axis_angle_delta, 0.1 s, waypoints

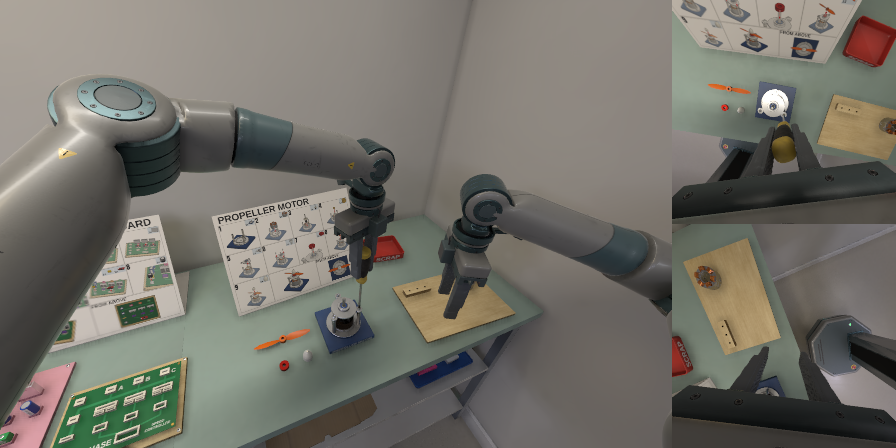R 468 -343 188, 0 0 -100, -94 35 0, 56. L 564 -170 231, 0 0 -100, 47 -88 0, 29. Base. Camera 142 -21 666, 80 -17 -57, -20 -98 0

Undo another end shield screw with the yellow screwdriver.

right position: 0.0 0.1 0.0; rotation: 0.75 0.02 0.66 0.8
left position: 0.1 0.0 0.4; rotation: -0.01 -0.01 -1.00 43.3; gripper: 1.9
base: 0.0 0.0 0.0
